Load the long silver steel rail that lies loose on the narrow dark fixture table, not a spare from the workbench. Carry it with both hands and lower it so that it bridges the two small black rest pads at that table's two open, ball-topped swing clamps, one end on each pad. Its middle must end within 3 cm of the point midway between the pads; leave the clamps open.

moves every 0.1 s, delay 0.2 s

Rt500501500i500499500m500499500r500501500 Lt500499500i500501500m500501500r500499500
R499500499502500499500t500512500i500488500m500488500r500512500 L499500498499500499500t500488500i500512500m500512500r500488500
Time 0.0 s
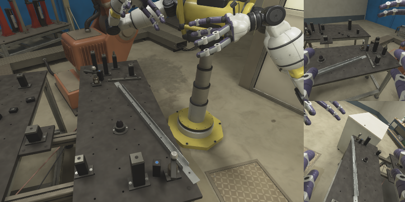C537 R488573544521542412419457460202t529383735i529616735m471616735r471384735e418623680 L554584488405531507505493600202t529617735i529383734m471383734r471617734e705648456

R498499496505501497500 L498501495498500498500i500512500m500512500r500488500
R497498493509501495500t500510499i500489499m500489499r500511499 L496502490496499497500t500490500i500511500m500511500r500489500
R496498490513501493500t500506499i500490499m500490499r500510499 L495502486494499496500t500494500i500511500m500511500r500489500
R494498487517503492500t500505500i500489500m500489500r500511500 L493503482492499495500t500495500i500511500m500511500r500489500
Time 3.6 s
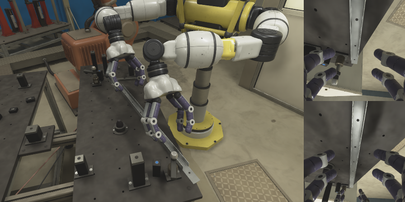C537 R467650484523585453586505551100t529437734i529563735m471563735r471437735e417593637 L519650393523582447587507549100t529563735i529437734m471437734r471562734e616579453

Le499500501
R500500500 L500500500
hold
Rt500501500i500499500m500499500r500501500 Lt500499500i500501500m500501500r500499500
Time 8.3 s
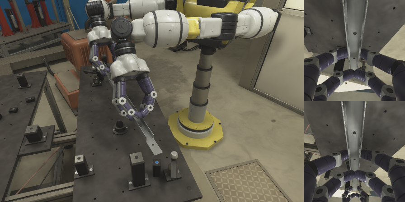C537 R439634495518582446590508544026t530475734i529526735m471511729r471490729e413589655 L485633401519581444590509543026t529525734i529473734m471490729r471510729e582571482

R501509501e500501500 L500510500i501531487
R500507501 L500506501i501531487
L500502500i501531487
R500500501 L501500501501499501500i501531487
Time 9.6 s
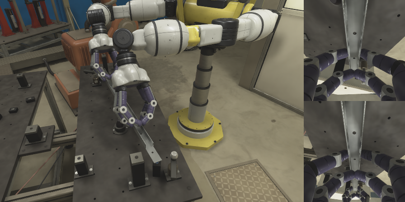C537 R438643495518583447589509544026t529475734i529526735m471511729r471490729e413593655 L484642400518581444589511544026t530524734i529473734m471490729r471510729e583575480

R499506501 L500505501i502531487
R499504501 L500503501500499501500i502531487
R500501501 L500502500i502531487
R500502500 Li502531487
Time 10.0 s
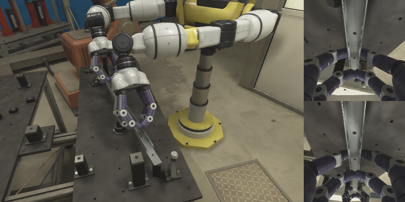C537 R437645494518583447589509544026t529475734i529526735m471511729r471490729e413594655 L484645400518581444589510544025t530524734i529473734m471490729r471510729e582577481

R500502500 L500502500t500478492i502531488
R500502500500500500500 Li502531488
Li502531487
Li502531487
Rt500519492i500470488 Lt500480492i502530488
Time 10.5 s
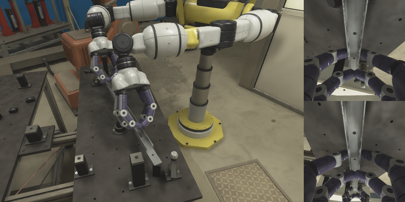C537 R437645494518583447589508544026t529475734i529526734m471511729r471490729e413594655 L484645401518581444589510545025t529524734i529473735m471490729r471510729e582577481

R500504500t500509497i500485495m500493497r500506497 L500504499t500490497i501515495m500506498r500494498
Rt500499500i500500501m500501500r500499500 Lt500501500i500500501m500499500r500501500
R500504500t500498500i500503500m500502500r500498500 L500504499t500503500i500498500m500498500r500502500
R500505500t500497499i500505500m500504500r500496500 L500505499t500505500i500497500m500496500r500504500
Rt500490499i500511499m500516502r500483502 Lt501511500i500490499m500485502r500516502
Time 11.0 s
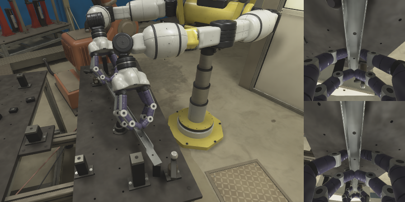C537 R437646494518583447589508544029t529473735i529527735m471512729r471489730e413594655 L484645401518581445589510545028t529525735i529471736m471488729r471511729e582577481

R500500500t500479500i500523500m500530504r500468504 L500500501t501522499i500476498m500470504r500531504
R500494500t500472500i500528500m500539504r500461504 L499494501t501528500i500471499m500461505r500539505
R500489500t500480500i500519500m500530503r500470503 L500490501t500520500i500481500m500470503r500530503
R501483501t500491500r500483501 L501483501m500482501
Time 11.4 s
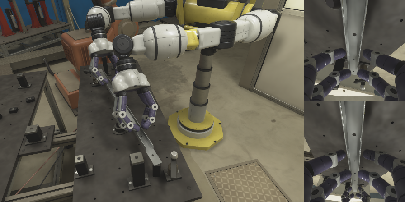C537 R437647494518583447589509544061t529457734i529544735m471533732r471467733e413594655 L484646400518581444589511545062t529543734i529455734m471468732r471533732e582577481

R503476502 L502476502i500499500r500507500
R505468505m500503500 L505467504
R507462508 L508463508
R511462512r500499500 L511462512500500499500
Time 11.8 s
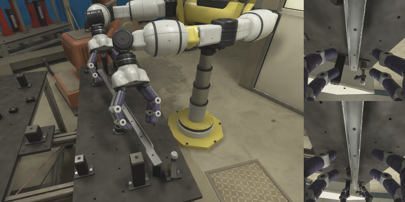C537 R438639495518583447589509544089t529443734i529557735m471556734r471444734e413591655 L485638401518581444589511545090t529557735i529442734m471444734r471556734e584572479

R514463515e498481509 L514463516
R517467519 L517467519
R519469521 L520470521
R520473521 L520473521e520472490
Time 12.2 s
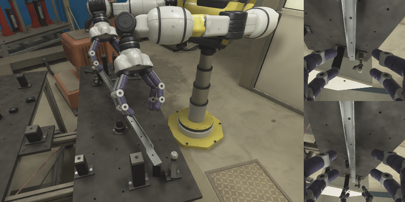C537 R442623500517582446590509543089t529443735i529557735m471558734r471443734e412584659 L489623407518580443589512544090t529557735i529442734m471443734r471557734e592562473

R518479521 L519478520e517471494
R515485516 L515484516e511474499
R510491511 L510491512e506483502
R506496506 L506495506e502490503
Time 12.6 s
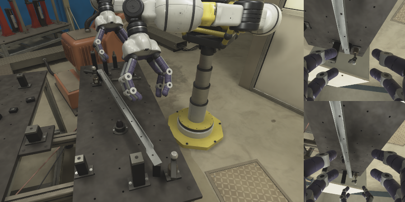C537 R450613509517582446590510543089t529443735i529557735m471558734r471443734e412579665 L497613415517580442589513543090t529557735i529442734m471443734r471557734e601551468

Le499496503
hold
hold
hold
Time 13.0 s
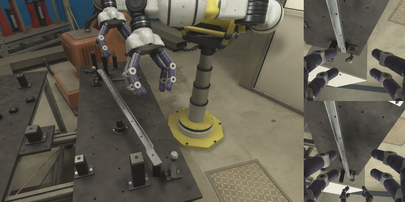C537 R452611511518583447589509544089t529443735i529557735m471558734r471443734e412579665 L499611418518580443589511544090t529557735i529442734m471443734r471557734e602549468

hold
L500500500
hold
hold
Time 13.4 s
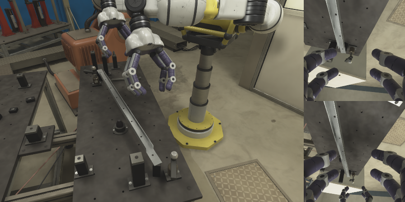C537 R453611511518583447589509544089t529443735i529557735m471558734r471443734e412579665 L499611418519581444589510544090t529557735i529442734m471443734r471557734e601549469

hold
hold
hold
hold
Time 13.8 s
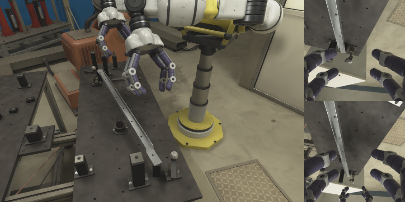C537 R452611511518583447589509544089t529443735i529557735m471558734r471443734e412579665 L499611418519581444589510545090t529557735i529442734m471443734r471557734e601549469

hold
hold
hold
hold
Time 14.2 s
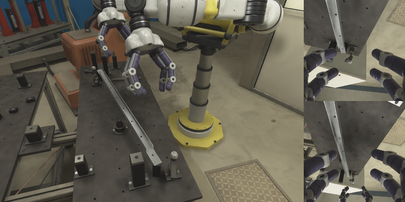C537 R452611511518583447589509544089t529443735i529557735m471558734r471443734e412579665 L499611418519581444589510545090t529557735i529442734m471443734r471557734e601549469

done
